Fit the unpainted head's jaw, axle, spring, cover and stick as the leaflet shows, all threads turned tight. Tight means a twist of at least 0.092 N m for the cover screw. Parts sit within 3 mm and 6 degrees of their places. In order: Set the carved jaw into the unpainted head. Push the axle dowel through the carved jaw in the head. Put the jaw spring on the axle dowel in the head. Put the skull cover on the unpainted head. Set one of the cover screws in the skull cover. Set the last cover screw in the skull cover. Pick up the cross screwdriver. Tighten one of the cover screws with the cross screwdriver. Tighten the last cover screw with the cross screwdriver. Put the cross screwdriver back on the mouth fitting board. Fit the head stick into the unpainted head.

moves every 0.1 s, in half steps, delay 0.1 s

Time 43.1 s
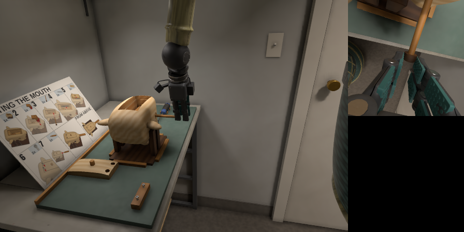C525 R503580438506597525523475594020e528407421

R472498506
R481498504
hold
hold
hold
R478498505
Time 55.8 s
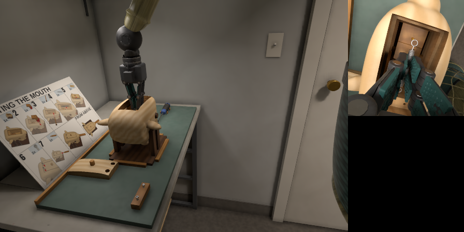C525 R462571445500600500597500477008e531416433

R500518500
R501516498
R501510498
hold
hold
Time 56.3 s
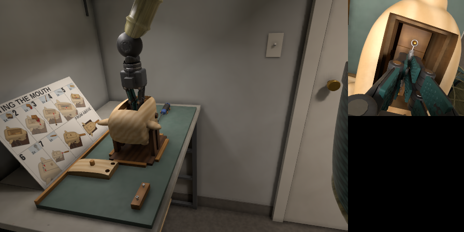C525 R462576446500600500597500477008e529419434

hold
hold
R500500500
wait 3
R501500498500500500512
hold
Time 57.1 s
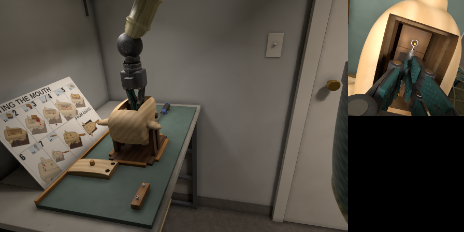C525 R462576446500600500597500477009e529419434

hold
hold
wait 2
R498460499e521476501
R497422498500496500514e540452497
R490414489500482500500e543454497
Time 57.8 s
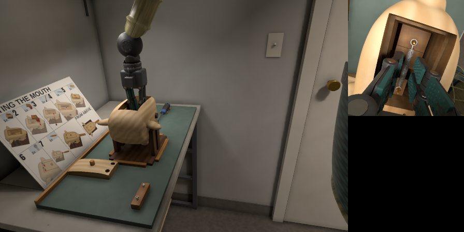C525 R462573446500600500597500477021e530417434

R482432476500466500500e532472502
R467462466500444500500e513496509
R455490459500426500500e496518517
R454502453499418497500e489532521
R454500453498418499500e488534518
